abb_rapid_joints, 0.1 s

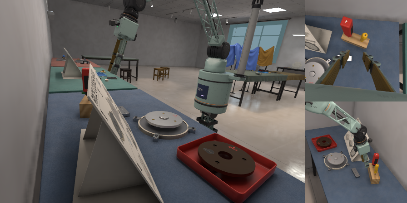R joints -10 41 90 -8 32 21, 960 145 221, 29 -2 -96, -8 -100 -1, 59. Torso joints 157. Camera 1217 1007 336, -49 -82 -30, -87 49 8
MoveAbsJ [-10.3,41.4,90.3,-7.6,31.8,20.7], vmax, fine, tool0;
g_MoveTo 58.9;
Set_torso [156.9];

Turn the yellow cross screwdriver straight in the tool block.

MoveAbsJ [-9.6,43.0,88.7,-9.9,32.3,25.1], vmax, fine, tool0;
g_MoveTo 47.1;
